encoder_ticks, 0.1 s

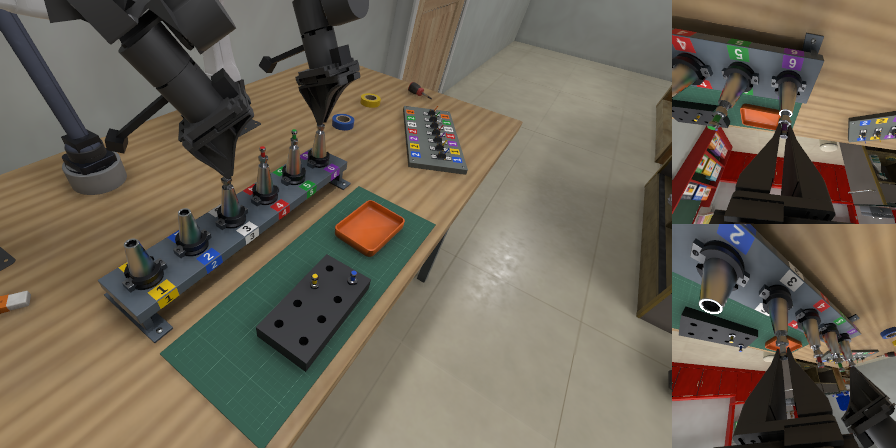R joints 51 15 83 49 92 2, 339 34 154, 37 41 -84, -74 67 0, 9. L joints 5 -8 105 58 89 -2, 355 273 152, 41 -5 -91, 13 99 0, 9. Camera 686 -269 472, -32 65 -69, 85 52 9
2623,2216,2996,2602,3090,2075,9,2103,1959,3243,2709,3060,2021,9

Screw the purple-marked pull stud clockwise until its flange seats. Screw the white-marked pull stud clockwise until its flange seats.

2661,2243,2956,2655,3255,2341,0,2069,1975,3226,2742,2930,1724,0
